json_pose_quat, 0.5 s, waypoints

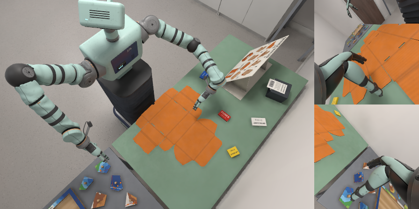R 361 -444 226, 0 0 -100, 100 0 0, 81, tips 13 -10 103, 18 89 104, 3 89 105. L 535 176 91, -1 -10 -99, -1 99 -10, 81, tips 13 10 103, 18 -89 104, 3 -89 105. Base. Camera 704 -328 1143, -31 27 -91, 72 69 -4
{"right": {"position": [0.361, -0.444, 0.226], "rotation": [0.000, -0.707, -0.707, 0.000], "gripper": 0.081, "thumb": [0.013, -0.010, 0.103], "index": [0.018, 0.089, 0.104], "middle": [0.003, 0.089, 0.105]}, "left": {"position": [0.535, 0.176, 0.091], "rotation": [0.005, 0.005, -0.999, 0.050], "gripper": 0.081, "thumb": [0.013, 0.010, 0.103], "index": [0.018, -0.089, 0.104], "middle": [0.003, -0.089, 0.105]}, "base": [0.000, 0.000, 0.000]}

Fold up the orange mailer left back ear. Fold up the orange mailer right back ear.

{"right": {"position": [0.412, -0.491, 0.202], "rotation": [-0.098, -0.658, -0.746, 0.035]}, "left": {"position": [0.534, 0.180, 0.087], "rotation": [0.003, 0.000, -0.999, 0.050]}}
